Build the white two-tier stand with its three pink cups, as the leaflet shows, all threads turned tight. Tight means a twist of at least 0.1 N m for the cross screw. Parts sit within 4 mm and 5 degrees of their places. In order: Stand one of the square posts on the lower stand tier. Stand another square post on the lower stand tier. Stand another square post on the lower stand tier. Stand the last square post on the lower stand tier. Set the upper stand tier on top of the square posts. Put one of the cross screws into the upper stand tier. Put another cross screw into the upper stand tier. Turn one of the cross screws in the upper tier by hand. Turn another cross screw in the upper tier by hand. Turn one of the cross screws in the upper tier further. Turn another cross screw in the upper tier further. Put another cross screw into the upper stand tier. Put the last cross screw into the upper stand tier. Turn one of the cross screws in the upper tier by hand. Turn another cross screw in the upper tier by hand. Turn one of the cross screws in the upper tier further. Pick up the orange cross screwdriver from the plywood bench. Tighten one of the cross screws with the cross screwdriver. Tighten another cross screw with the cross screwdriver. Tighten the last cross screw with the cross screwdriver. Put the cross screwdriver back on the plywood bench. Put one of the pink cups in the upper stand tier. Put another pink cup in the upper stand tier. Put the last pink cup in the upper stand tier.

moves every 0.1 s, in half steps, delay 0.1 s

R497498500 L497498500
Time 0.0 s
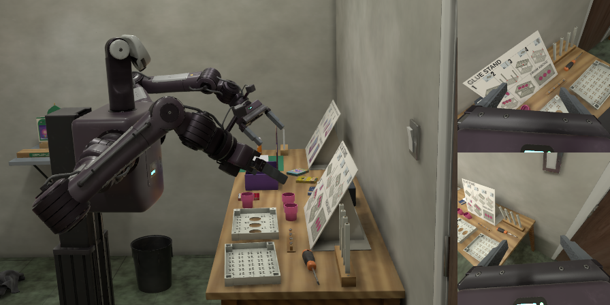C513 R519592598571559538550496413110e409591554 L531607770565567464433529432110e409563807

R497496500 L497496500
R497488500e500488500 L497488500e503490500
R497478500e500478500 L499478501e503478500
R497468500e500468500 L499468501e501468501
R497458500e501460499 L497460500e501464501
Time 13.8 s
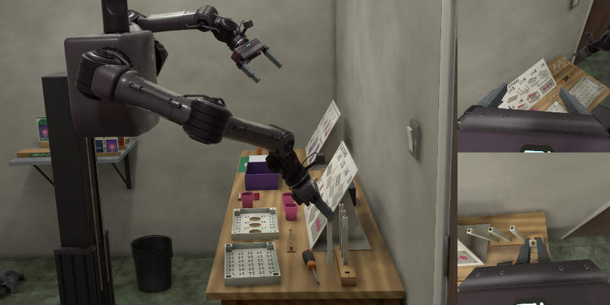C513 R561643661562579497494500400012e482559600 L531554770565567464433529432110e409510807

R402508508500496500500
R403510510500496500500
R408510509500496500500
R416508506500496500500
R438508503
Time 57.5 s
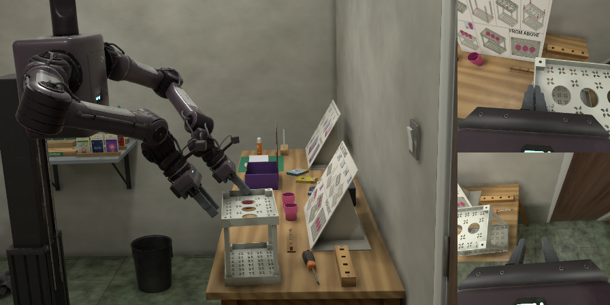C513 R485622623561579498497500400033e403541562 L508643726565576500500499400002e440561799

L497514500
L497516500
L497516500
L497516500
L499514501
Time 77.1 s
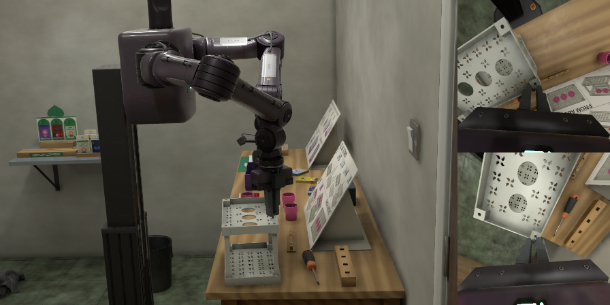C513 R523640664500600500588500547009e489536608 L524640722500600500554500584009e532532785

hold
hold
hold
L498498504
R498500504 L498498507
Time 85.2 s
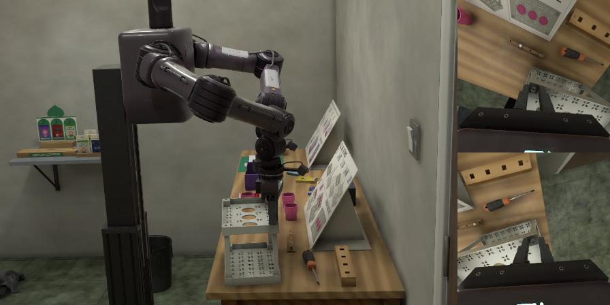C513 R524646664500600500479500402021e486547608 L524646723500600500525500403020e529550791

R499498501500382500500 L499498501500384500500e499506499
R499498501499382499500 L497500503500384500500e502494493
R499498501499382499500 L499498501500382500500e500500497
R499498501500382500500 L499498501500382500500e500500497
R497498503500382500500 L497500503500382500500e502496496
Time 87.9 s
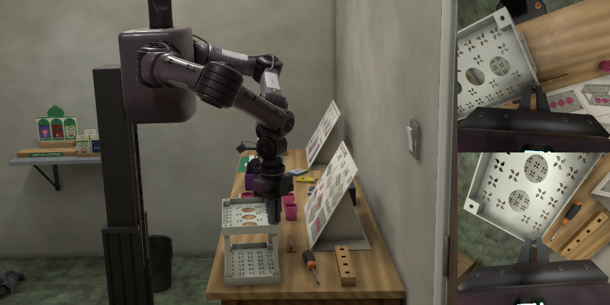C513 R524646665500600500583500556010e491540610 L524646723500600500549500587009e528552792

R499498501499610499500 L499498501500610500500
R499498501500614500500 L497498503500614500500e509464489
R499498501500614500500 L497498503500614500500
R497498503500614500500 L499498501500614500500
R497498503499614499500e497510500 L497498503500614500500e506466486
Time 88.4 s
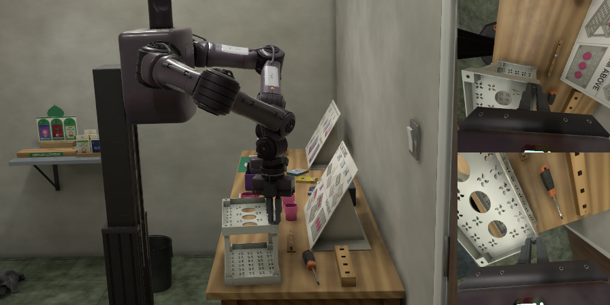C513 R524646664500600500594500467010e489544609 L524646723500600500599500511009e530545789

R499498501499614499500 L497500503499614499500
R498498504500614500500 L499500501499614499500
R498500504501614499500 L499498501500614500500e502464476
R499500501500614500500 L499498501500614500500
R497498503500614500500 L499498501500614500500
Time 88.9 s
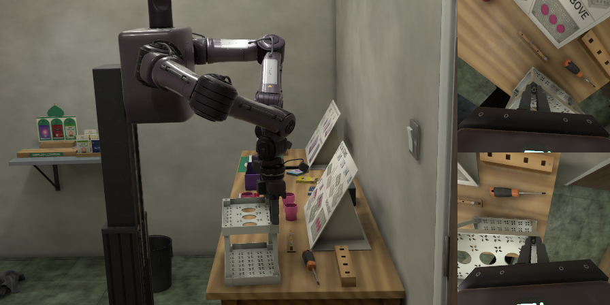C513 R524646664500600500504500400010e487547608 L524646723500600500547500412009e532535784

R497498503500614500500e501508501 L497498503500614500500e501464475
R498498504500614500500 L497498503499614499500e498472480
R498498504500614500500 L499498501499614499500e499488493
R498498504499614499500 L499500501500614500500e500500497
R498500504500614500500 L499500501500614500500e501504504
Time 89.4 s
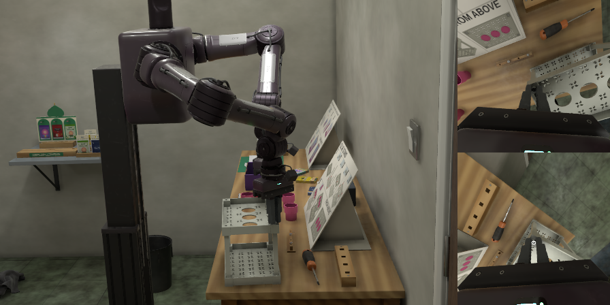C513 R524646664500600500413500450010e486550608 L524646723500600500444500417010e531528779

R498498504501614499500 L499498501500614500500e500496497
R497498503500616500500 L499498501499614499500e500498500
R497500503500616500500 L497500500499614499500e500504500
R498500504500614500500 L499500501500614500500e500504500
R498498504501614499500 L499498501500616500500e500504500
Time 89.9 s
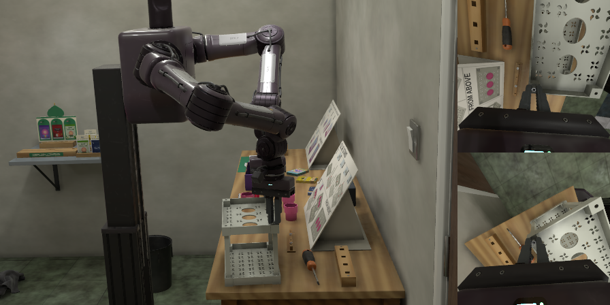C513 R524646664500600500416500554010e484552608 L524646723500600500401500511010e531528779

R498498504501614499500 L499500501500616500500e500500497
R498500504500614500500 L497500500500614500500e500496497
R497500503500614500500 L497500500500614500500
R497498503501608499500 L499500501500608500500
R497498503500578500500 L499500501499578501500
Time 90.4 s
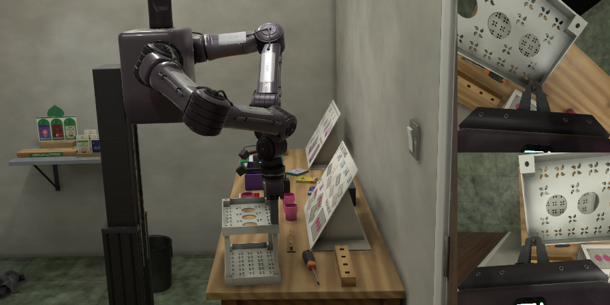C513 R524646664500600500508500600010e483555608 L524646723500600500463500593010e531526778

R497500503500548500500 L497500503499548501500
R500498503500532500500 L497498503500532500500
R500498503500530500500 L497498503499530499500
R498500504500530500500 L499500501499530499500e495484483
R497498503500528500500 L499500501500528500500e491474470
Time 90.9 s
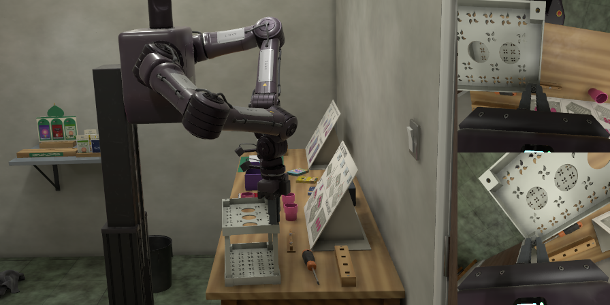C513 R524646664500600500547500588010e482557608 L524646723500600500503500600010e530521774

R498500504501526499500e481540506 L497500500500528500500e482460451
R499500501501518499511e468560510 L497500500500524500511e480458448
R496500501501508499500 L499498501500512500500
R499500501
hold
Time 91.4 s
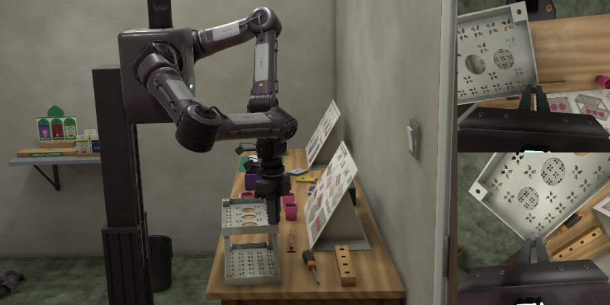C513 R524646664501600501563499577018e478565609 L524646723500600500525500597009e526513764

L498500504
hold
R497498500500478500500e510488499 L496498501500478500500
R496498501500430500500e524460494 L499498501500432500500
R497498503500396500500e534440493 L499500501500396500500
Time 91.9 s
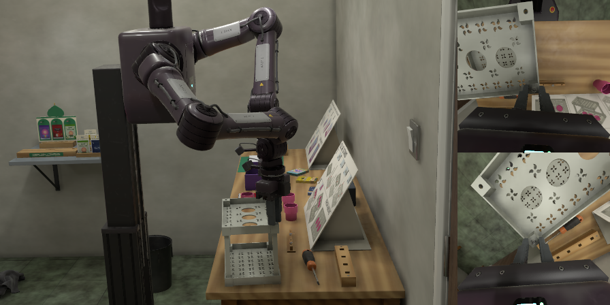C513 R524646664501600501552499586021e478564609 L524646723500600500511500599021e527514765

R500498503499384499500 L500500503499384499500e521554559
R499498501499382499500 L498500504499382499500e521576570
R497498503499382501500 L498498504500382500500
R499498501499382501500 L497498503500382500500
R497500500500382500500 L497500500500382500500
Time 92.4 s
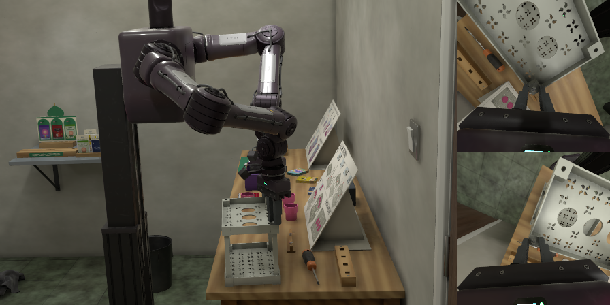C513 R525646665500600500447500585021e483554608 L524646723500600500416500555021e531528779

R497500500500384500500e510486499 L497500500500384500500
R497498503500382500500 L499498501500382500500
R498498504499382499500 L500498503500382500500
R498498504499382499500 L498500504500382500500
R497498503500382500500 L497500503500382500500
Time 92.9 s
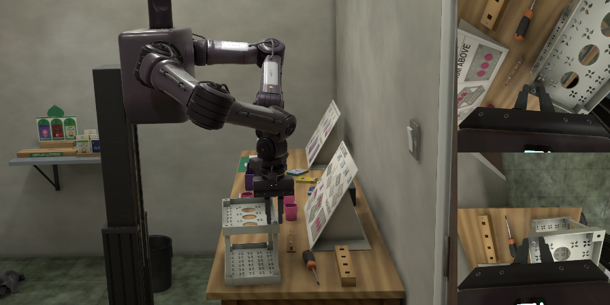C513 R524646664500600500400500500021e485552608 L524646723500600500409500458021e531539786

R499498501500382500500e508486500 L497500503500382500500e497522511
R497498500500382500500 L497500503500384500500
R499498501500382500500 L499498501500384500500e495522510
R497498503500382500500 L499498501500382500500
R498498504499382499500 L499500501500382500500e494524505
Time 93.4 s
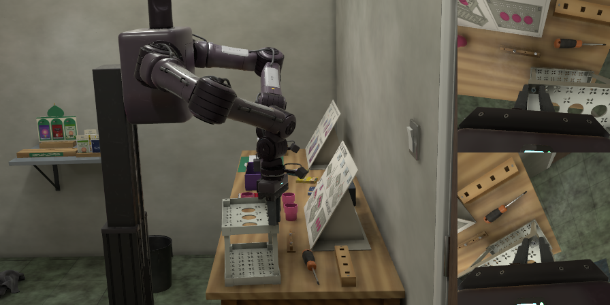C513 R524646664500600500467500406021e486549608 L524646723500600500509500400021e530546790

R497498503500382500500 L497500503500382500500e499508501
R499498501500382500500 L497498503500382500500e499506501
R497500500500384500500 L497498503500382500500e497510500
R499498501501384499500 L499500501500382500500e500500497
R499498501500382500500 L499500501500382500500e502496496
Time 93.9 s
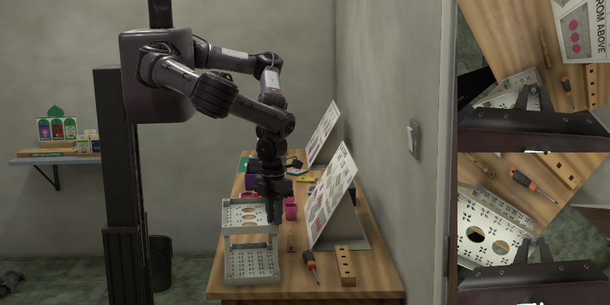C513 R524646664500600500570500429021e488546608 L524646723500600500594500465021e529550792

R499498501499382499500 L499498501500384500500e502496496
R500498503500382500500 L497498503500384500500e501496499
R497498503500382500500 L497498503500382500500e500500500
R497498503500404500500 L497498503500404500500
R497498503500452500500 L499500501500452500500
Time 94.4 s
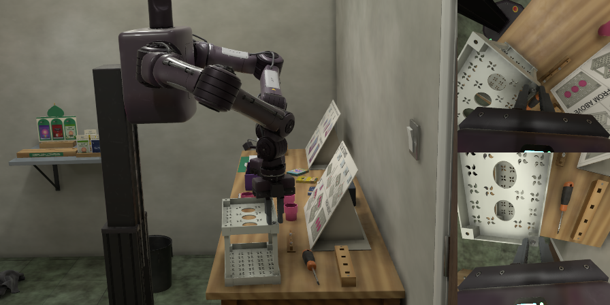C513 R524646664500600500595500530021e489542609 L524646723500600500574500567021e529550791

R499498501
L497498503500498500500
R499500501500500500500 L497498503
hold
hold
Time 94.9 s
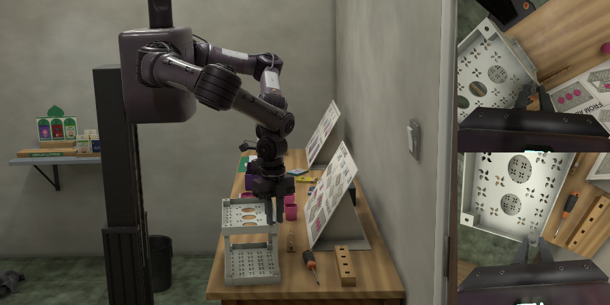C513 R524646664500600501591499542021e490541609 L524646723500600500564500577021e529551792

hold
hold
L498500504
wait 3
R496496501499472499500 L499498501499472501500
R496496501499446499479 L499496501499448501479e497510506
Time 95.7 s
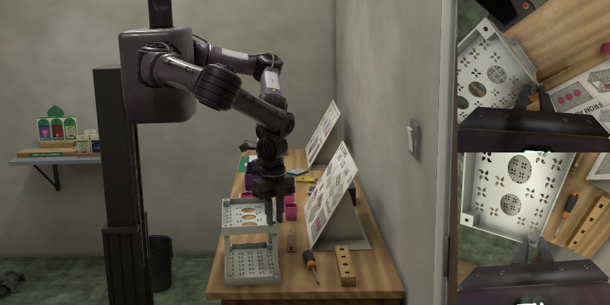C513 R524646664500600501590499544021e490541609 L524646723500600500562500578021e529551792

R497496503499460501500 L497498503500462500500
L497498503499486499500
hold
L499498501500500500500
hold
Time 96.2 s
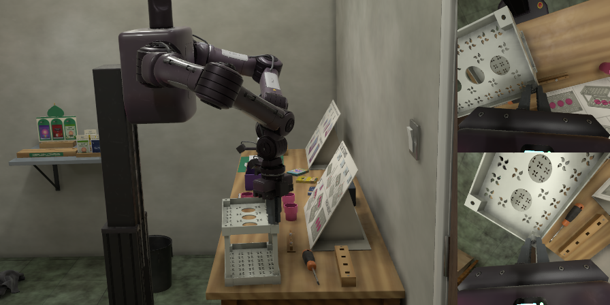C513 R524646664500600500577500564010e490540609 L524646724500600499543501590010e528553793

R499500501500508497500 L499500501500508500500
R497500503500548497500e501500501 L497500503500550500500
R497500503500592500500 L497500503500592500500
R499500501500612500500 L499500501499612499500e509468486
R499500501500614500500 L499500501499614499500
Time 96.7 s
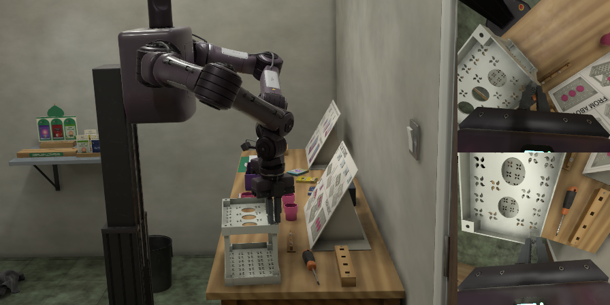C513 R524646664500600500597500522010e490541609 L524646723500600500579500561009e529550792

R499500501500614500500 L497500503500614500500
R497500503500616500500 L497500503500616500500e506466483
R497500503501616499500 L498500504500616500500
R499500501499616499500 L500500503499614499500
R499500501500616500500e500508503 L499500501499614499500e507466480
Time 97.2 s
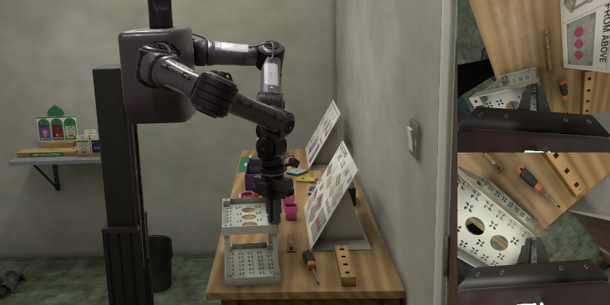C513 R524646664500600500564500424010e488545608 L524646723499600500591500458009e531541788

R499500501500616500500 L497500503500616497500
R499500501500614500500 L499500501500616497500
R497500503500614500500 L499500501500616500500e500464473
R497500503499616499500 L499500501500614500500
R497500503500616500500 L499500501500614500500e499482487
